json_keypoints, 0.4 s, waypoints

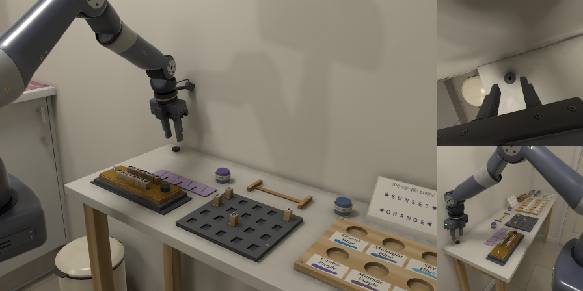R 671 166 55, 20 2 -98, 14 -99 0, 37. Camera -95 -801 493, 66 66 -36, 71 -70 1
{"arm": {"points": [646.8, 163.2, 172.9, 667.0, 194.4, 55.2, 674.9, 137.7, 55.5]}}

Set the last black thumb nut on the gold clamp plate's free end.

{"arm": {"points": [655.0, 164.5, 133.4, 673.0, 195.9, 15.4, 681.0, 139.2, 15.4]}}
